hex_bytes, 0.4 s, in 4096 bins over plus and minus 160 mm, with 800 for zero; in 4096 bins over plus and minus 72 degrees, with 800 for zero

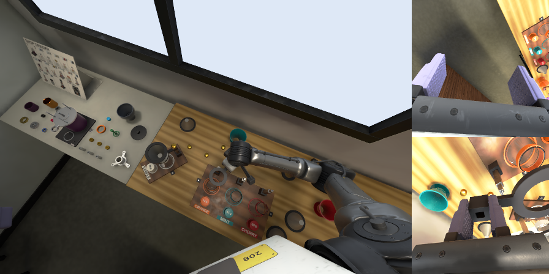R 117 710 150, 0 100 2, -73 1 -68, 25. L -438 340 -52, 0 100 0, 94 0 34, 94. Base. Head -20 69. Camera 962, 0 93 36, 100 0 0

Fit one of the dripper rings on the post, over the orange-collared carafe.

6BB9A482A7FF7F6656FFF800800800800800800000800800800800800
